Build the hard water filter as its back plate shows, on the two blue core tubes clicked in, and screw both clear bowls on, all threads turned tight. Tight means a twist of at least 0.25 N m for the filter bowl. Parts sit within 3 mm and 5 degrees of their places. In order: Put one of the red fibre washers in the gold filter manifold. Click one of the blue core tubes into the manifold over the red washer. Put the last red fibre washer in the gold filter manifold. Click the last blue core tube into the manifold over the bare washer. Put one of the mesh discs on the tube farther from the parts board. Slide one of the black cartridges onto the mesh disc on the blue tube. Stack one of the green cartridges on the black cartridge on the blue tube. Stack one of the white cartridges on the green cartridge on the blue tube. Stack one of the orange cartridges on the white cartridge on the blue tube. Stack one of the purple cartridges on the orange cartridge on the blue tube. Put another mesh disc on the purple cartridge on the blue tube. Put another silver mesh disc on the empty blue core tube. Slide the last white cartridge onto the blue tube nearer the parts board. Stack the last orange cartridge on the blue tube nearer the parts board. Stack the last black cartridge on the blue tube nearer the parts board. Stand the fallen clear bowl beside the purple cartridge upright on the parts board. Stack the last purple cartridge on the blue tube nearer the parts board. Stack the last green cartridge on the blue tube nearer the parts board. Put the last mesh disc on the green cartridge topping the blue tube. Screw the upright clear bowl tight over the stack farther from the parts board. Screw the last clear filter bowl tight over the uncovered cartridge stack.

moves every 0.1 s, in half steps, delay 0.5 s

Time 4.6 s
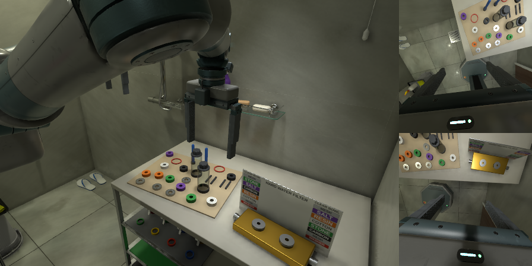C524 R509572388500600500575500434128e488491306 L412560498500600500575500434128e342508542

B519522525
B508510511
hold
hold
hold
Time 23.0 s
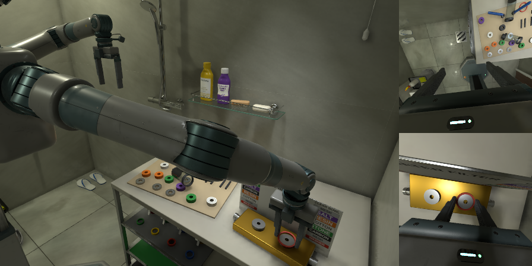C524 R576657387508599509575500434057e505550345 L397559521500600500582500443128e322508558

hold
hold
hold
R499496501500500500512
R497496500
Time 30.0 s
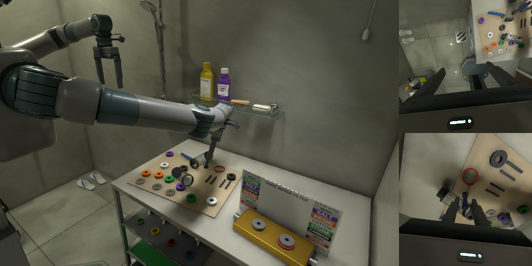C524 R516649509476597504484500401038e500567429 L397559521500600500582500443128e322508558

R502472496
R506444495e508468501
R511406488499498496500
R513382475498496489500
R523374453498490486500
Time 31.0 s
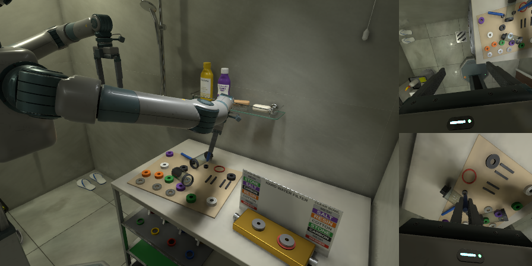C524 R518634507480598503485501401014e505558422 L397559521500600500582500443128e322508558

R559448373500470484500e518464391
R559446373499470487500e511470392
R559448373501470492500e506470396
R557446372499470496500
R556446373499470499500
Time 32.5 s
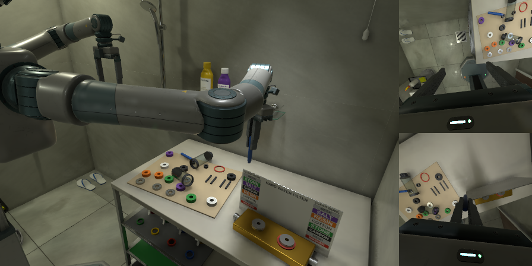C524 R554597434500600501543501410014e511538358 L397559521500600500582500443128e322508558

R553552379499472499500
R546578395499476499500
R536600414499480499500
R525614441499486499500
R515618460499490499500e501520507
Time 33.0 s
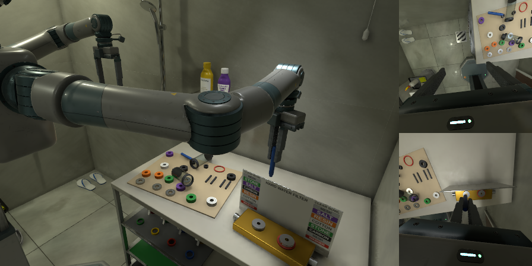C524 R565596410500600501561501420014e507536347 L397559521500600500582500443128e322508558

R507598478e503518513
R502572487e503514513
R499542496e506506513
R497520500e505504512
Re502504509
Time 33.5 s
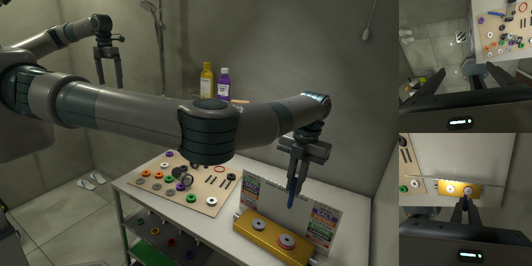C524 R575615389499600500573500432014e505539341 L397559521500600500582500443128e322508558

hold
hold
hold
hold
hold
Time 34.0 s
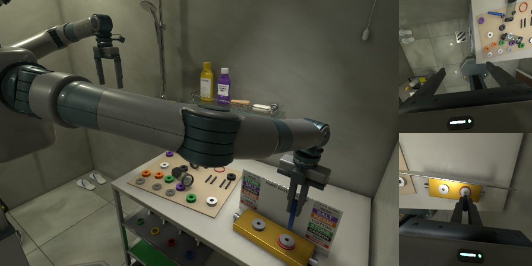C524 R576628387500600500574500433014e505540343 L397560521500600500582500443128e322508558

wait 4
R494518500
R494538500
R496558498
R497562500
R497554500
R497538500
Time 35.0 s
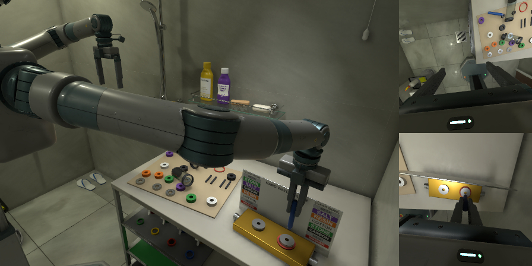C524 R576628387500600500574500433014e505541343 L397559521500600500582500443128e322508558

R496520498
hold
hold
hold
R497508500
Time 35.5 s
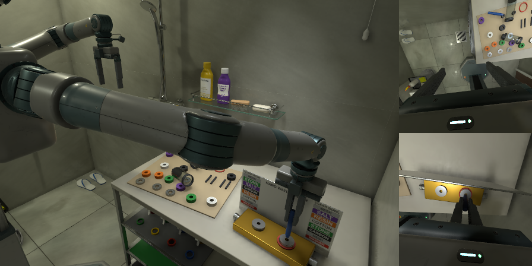C524 R576638387500600500574500433014e506544345 L397559521500600500582500443128e322508558

R497520500
R497528500
R497528500
R496530501
hold
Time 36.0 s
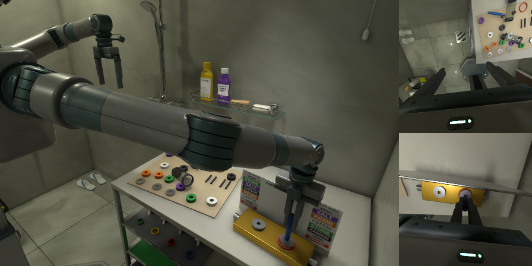C524 R576641387500600500574500433014e506545346 L397559521500600500582500443128e322508558

hold
hold
R497520500
R497510500
R497500500
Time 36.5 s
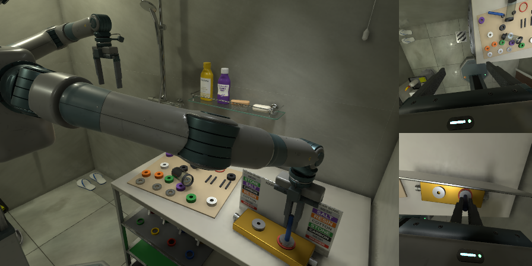C524 R576642387500600500574500433014e507546348 L396559521500600500582500443128e322508558

R494494500
R494492500
hold
hold
hold
R496492501501500499520
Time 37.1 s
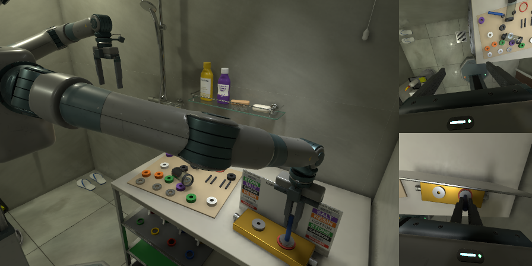C524 R576642387500600499574500433014e507546347 L397560521500600500582500443128e322508558

hold
hold
hold
R499498499
hold
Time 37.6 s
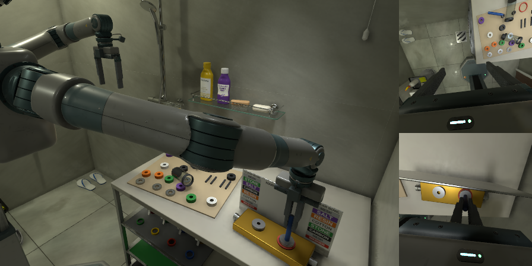C524 R576642387500600499574500433014e506545346 L397559521500600500582500443128e322508558

hold
hold
R496472498
R497446500
R497410503
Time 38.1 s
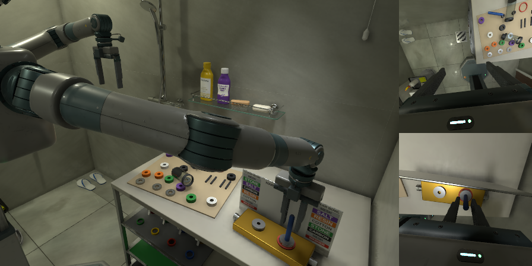C524 R576642387500600500574500433034e506545346 L397559521500600500582500443128e322508558

R498386510
R501372528
R504376550500500500540
R506406583
R509440610e533500586
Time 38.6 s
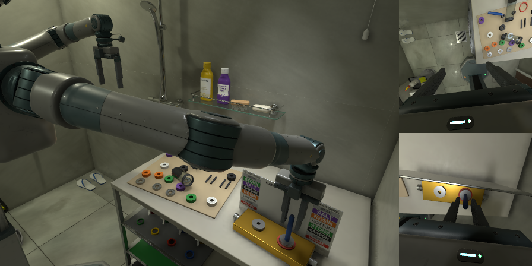C524 R576639387500600500574500433034e506544345 L397559521500600500582500443128e322508558

R505472629
R499492637
R484504639
R472512637
R459516635
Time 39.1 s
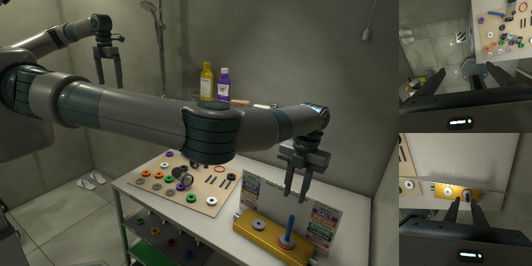C524 R577615396500600500574500433034e508540349 L397559521500600500582500443128e322508558

R451520632
R443524628e508518578
R437526625e505514575
R432526622
R428526620
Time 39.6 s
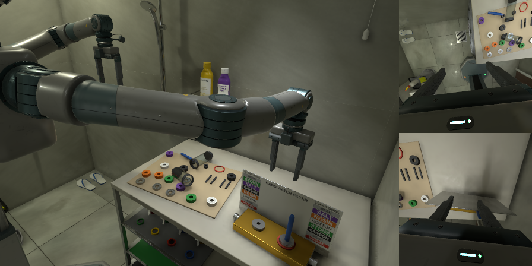C524 R576614424500600500574500433074e513543368 L397560521500600500582500443128e322508558

R425528617
R423530619
R425528617
R425528617e490522597
R425530617e485520601
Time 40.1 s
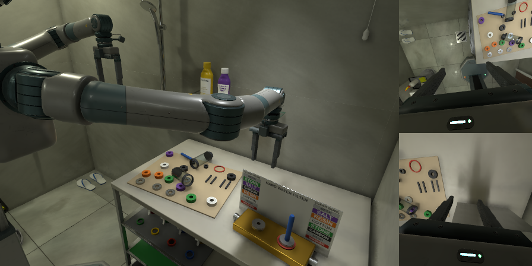C524 R565619448500600500574500433074e514545380 L397560521500600500582500443128e322508558

R425530617e481520605
R426536616e475526608
R428546612e469532607
R434566601e464540604
R442584589
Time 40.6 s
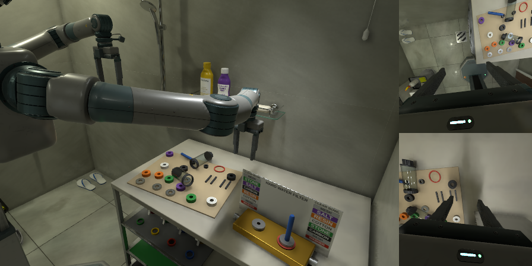C524 R551626472500600500574500433074e513550396 L397559521500600500582500443128e322508558

R456600565
R469606543
R482592524
R489570512
R496540504
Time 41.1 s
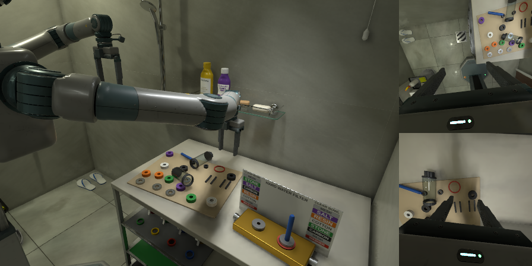C524 R536635496500600500574500433074e508555416 L397560521500600500582500443128e322508558

hold
hold
hold
hold
hold
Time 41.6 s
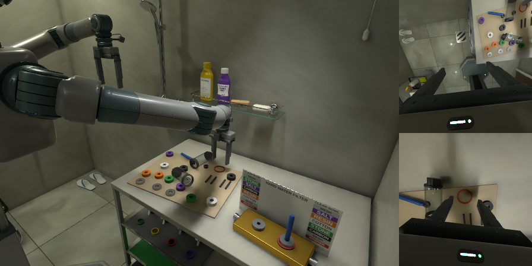C524 R530655506500600500574500433074e501565428 L397559521500600500582500443128e322508558

hold
R497498497
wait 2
R497516497
R495534497
R495546497
R496544498
R497528500
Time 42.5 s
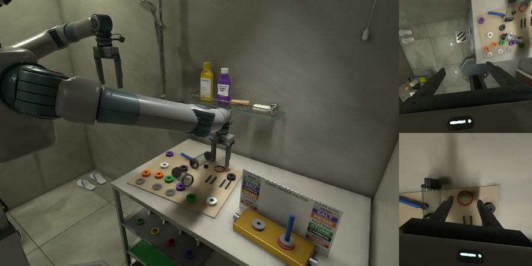C524 R530657506500600500574500433074e500567428 L397559521500600500582500443128e322508558

hold
R497502497
R497498497500500500479
hold
hold
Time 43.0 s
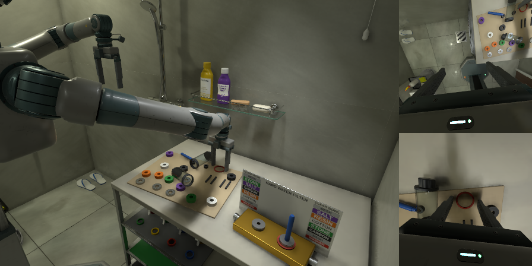C524 R530665506500600500574500433074e498570430 L397559521500600500582500443128e322508558

hold
hold
R497498500500500500493
R496498498500500500504
hold
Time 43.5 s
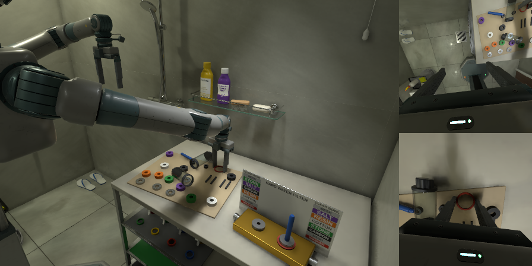C524 R530666505500600500574500433058e497572431 L397559521500600500582500443128e322508558

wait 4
R499472496
R499444493e516470491
R504408480e533450468
R507386462e543440446
R512380436e549440422
R517386413e547444405
R523402394e542450393
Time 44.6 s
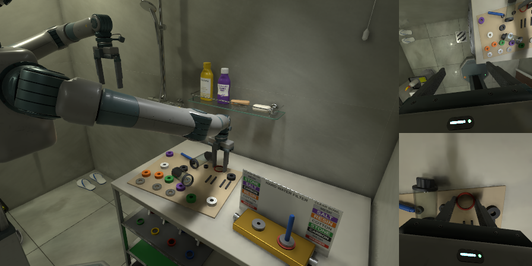C524 R530663505500600500574500433058e499570429 L397560521500600500582500443128e322508558

R527412383
R526422375
R527424374
R527424374500500500500
R527426374
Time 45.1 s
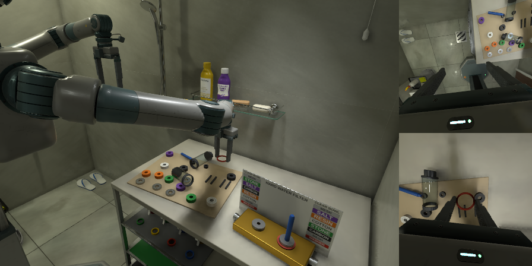C524 R533641493501600501574500433058e509558411 L397559521500600500582500443128e322508558

R527426374501500499500
R529428376503500497500
R529430373504500496500
R529436373506500495500
R531444369506500495500
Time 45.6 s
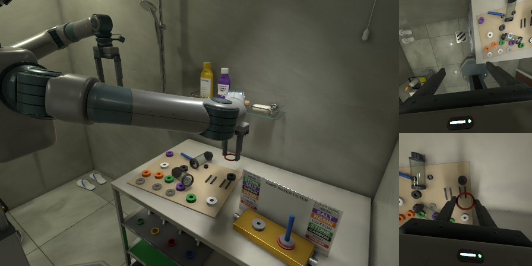C524 R540625467501600501574500433058e513549385 L397559521500600500582500443128e322508558

R531456366506500495500
R531470363506500495500
R532490362507500493500
R532518367505500493500
R530548377505500493500
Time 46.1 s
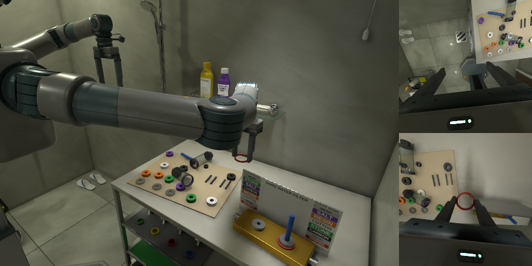C524 R546613444503600504574500433058e512543364 L397559521500600500582500443128e322508558

R522582401
R516608424504500496500
R509626452
R506636471
R501636486
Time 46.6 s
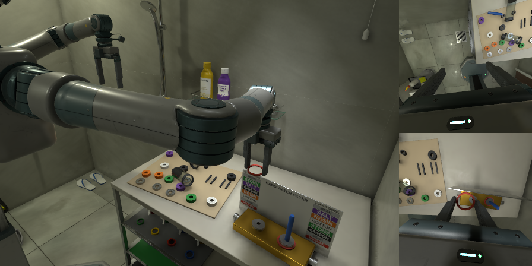C524 R553612414508599509575500433058e502537336 L397559521500600500582500443128e322508558

R499628493
R497602497
R497572497e515520529
R496542498e511514525
R497518500
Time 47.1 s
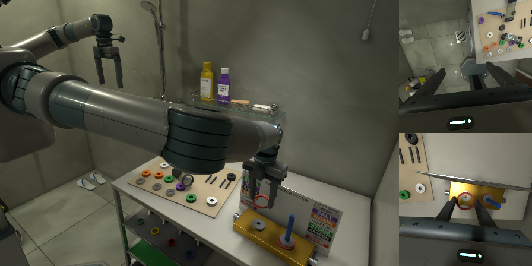C524 R556635404509599511575501433058e500538333 L397559521500600500582500443128e322508558

hold
hold
hold
hold
hold
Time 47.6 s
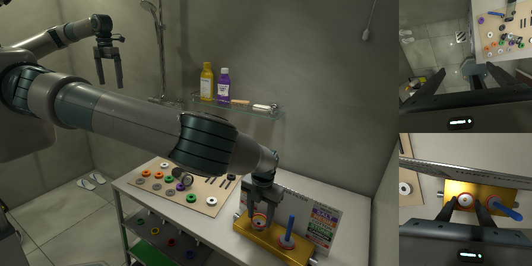C524 R556653403509599511575500433058e503543339 L397559521500600500582500443128e322508558

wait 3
R496498501
hold
hold
R497496500
hold
hold
R497502500
R497508500
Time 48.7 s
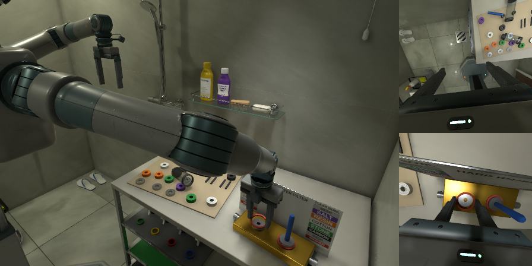C524 R556654403509599511575500433058e503543339 L397559521500600500582500443128e322508558

R497512500
R497510500
R501506501
R504502504
R502504506
R500508503497500500500
R496510501494500505500
R497512500488500511500
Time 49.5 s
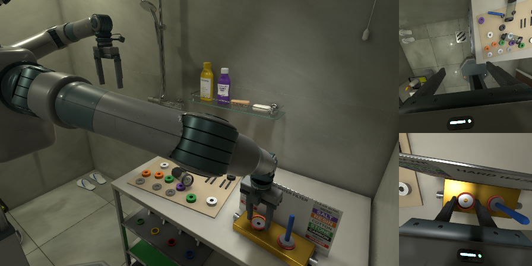C524 R556656404509599511575500433058e504544340 L397559521500600500582500443128e322508558

R496512498484500515500
R496512498484500515500
R496508498487500509500
hold
hold
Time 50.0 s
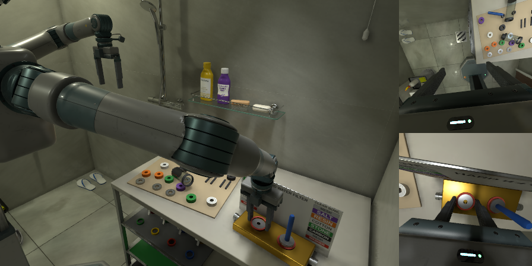C524 R557658404508599509575500433058e505546343 L397559521500600500582500443128e322508558

hold
hold
hold
R497498500500500500511
hold
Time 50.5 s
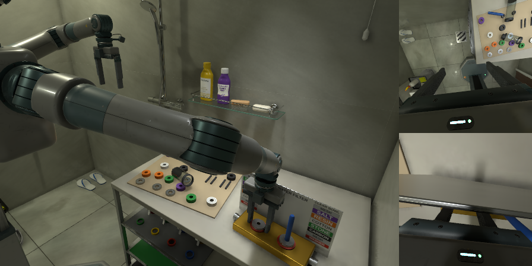C524 R557660404500600500575500433058e507549349 L397560521500600500582500443128e322508558

hold
hold
hold
hold
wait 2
R496472501
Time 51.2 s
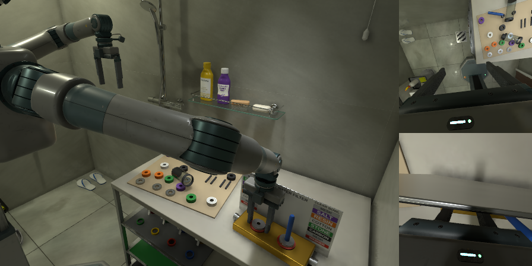C524 R556660404500600500575500433067e507549349 L397559521500600500582500443128e322508558

R491448508500504500500
R474422528500512500500
R453414550500522500467
R430430575500532500500
R414452593500540500500
R406470602500544500500
R402478606500544500500e517510549
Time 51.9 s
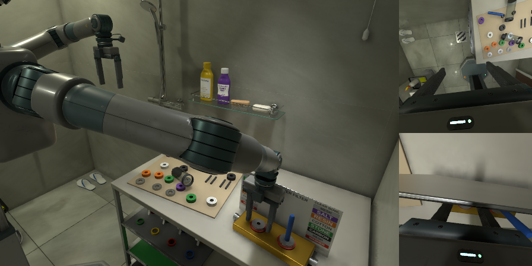C524 R556655405500600500574500432069e506547347 L397559521500600500582500443128e322508558

R400480607501546501500e519508558
R400480607501546501500e520512568
R401480609501546501500
R403480610500546500500
R407482612500546500500
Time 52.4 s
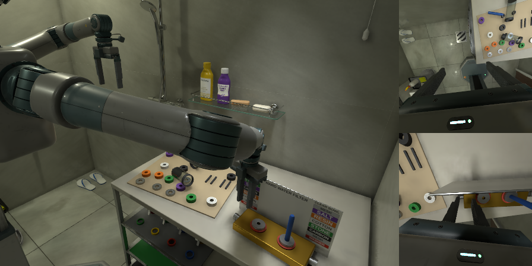C524 R541644421501600500555499417036e508546350 L397559521500600500582500443128e322508558

R409484615500548500500
R415486618500548500500
R419486623501548501500e507526619
R424488626501548501500e502522626
R429490627500548500500e496522632
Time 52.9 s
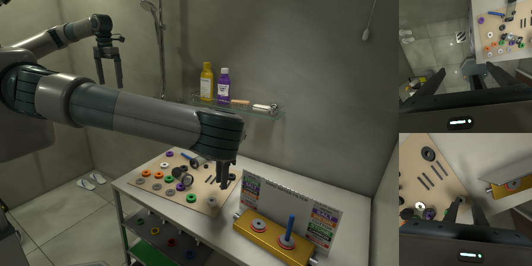C524 R523641441500600500529500404036e511548361 L397559521500600500582500443128e322508558

R434492631500546500500e489524635
R438494632501546499500e482522636
R445494637501546499500
R449496636501546499500
R453496637499546496500
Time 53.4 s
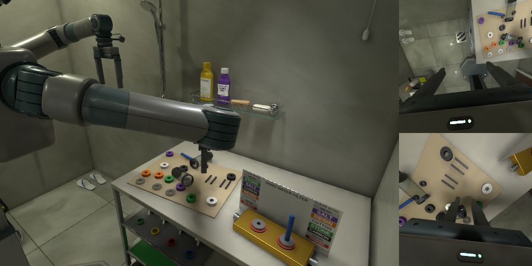C524 R505638469500600500492500400036e513554388 L397559521500600500582500443128e322508558

R456498638498546491500
R458498636494546487500
R459500635492546485500e418502661
R459504632491546487500e402502664
R461516628491544487500e387504659
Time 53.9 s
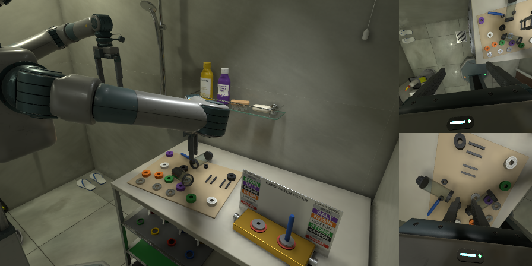C524 R494638493500600499463499407036e509558411 L397559521500600500582500443128e322508558

R467544607491538487500e380518641
R474568582492528488500e379530620
R484574549495518491500
R493562522498508494500
R500540506
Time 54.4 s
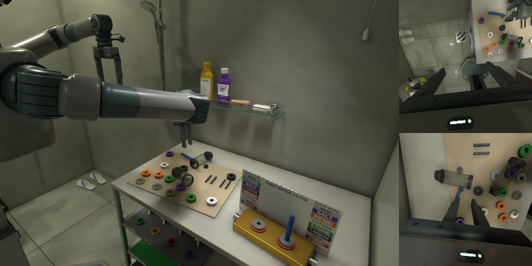C524 R485639524506600492432499427036e490560449 L397560521500600500582500443128e322508558

R503522497
hold
R500502497
hold
hold
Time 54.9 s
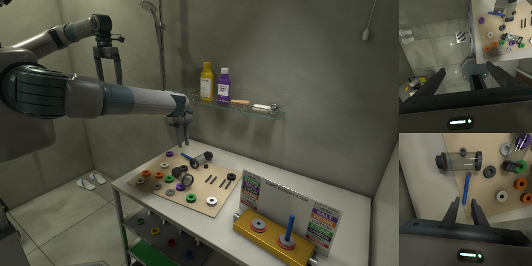C524 R481651539510598485421499439036e473565465 L397560521500600500582500443128e322507558

hold
hold
hold
hold
R500498494
hold
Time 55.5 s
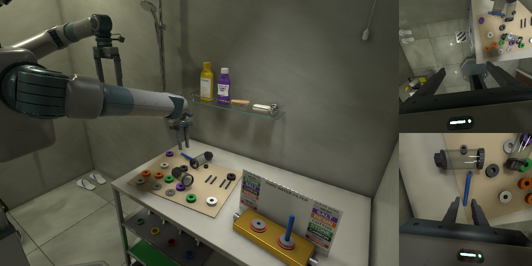C524 R481653539511598486421500439036e473566465 L397560521500600500582500443128e322508558

hold
hold
R500498497
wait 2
R499516496
R498534494
R499548493500498500500
R498548494
R499544496
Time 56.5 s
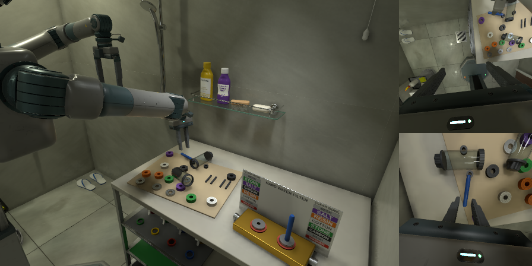C524 R481653538511598486421500439036e473566465 L397560521500600500582500443128e322508558

R499538496
R499524496
hold
hold
R499500496500500500464
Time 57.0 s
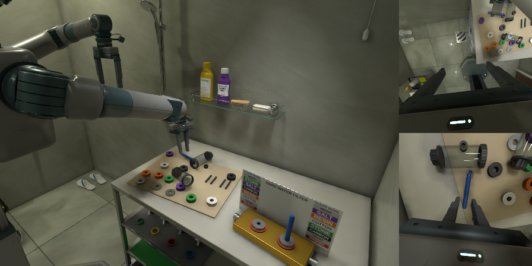C524 R481661538511598486421500438036e469571465 L397560521500600500582500443128e322508558

hold
hold
hold
hold
hold
